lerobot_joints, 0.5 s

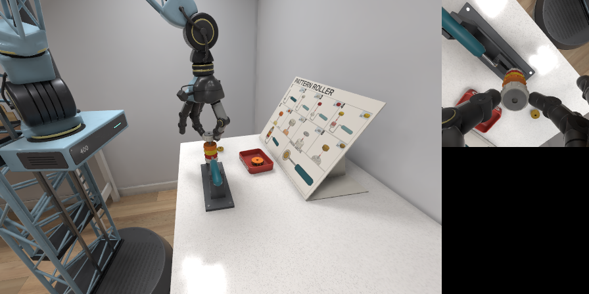R joints 38 20 43 124 -19 44 -126, 567 0 152, 0 0 -100, -81 59 0, 38, tips 0 -33 175, 30 94 176, 0 29 178, -30 94 176. Torso joints 545. Base. Camera 649 -580 404, -7 88 -47, 100 5 -6
{"j1.pos": 37.5, "j2.pos": 19.5, "j3.pos": 43.2, "j4.pos": 123.6, "j5.pos": -19.1, "j6.pos": 43.7, "j7.pos": -125.8, "grip.pos": 25, "thumb_x.pos": 0.0, "thumb_y.pos": -32.5, "thumb_z.pos": 175.4, "index_x.pos": 30.3, "index_y.pos": 94.4, "index_z.pos": 175.8, "middle_x.pos": 0.0, "middle_y.pos": 28.7, "middle_z.pos": 177.6, "ring_x.pos": -30.3, "ring_y.pos": 94.3, "ring_z.pos": 176.5, "t1.pos": 545.4, "forward.pos": 0.0, "left.pos": 0.0, "turn_left.pos": 0.0}

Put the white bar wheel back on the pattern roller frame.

{"j1.pos": 36.7, "j2.pos": 20.7, "j3.pos": 42.3, "j4.pos": 124.2, "j5.pos": -20.5, "j6.pos": 42.2, "j7.pos": -124.7, "grip.pos": 15, "thumb_x.pos": 0.0, "thumb_y.pos": -21.1, "thumb_z.pos": 172.6, "index_x.pos": 30.3, "index_y.pos": 94.4, "index_z.pos": 175.8, "middle_x.pos": 0.0, "middle_y.pos": 12.2, "middle_z.pos": 172.2, "ring_x.pos": -30.3, "ring_y.pos": 94.9, "ring_z.pos": 176.1, "t1.pos": 545.4, "forward.pos": 0.0, "left.pos": 0.0, "turn_left.pos": 0.0}
